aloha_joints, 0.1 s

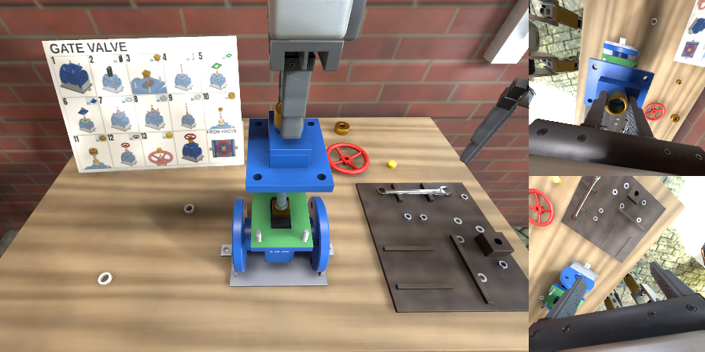R joints 125 76 -100 130 -68 103 96, 300 -285 273, 0 0 -100, -64 -76 0, 101. L joints 130 10 -100 97 -51 84 -9, 342 -26 320, 0 0 -100, 100 1 0, 32. Torso joints 354. Base. Head 0 49. Camera 119 0 476, 66 0 -75, 0 -100 0
[2.264, 0.175, -1.752, 1.687, -0.896, 1.473, -0.152, 0.29, 2.180, 1.321, -1.737, 2.265, -1.180, 1.796, 1.678, 0.92, 0.354, 0.000, 0.000, 0.000, 0.000, 0.849]

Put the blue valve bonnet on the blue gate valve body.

[2.264, 0.176, -1.750, 1.685, -0.897, 1.476, -0.154, 0.20, 2.180, 1.322, -1.737, 2.267, -1.179, 1.797, 1.679, 0.92, 0.354, 0.000, 0.000, 0.000, 0.000, 0.849]
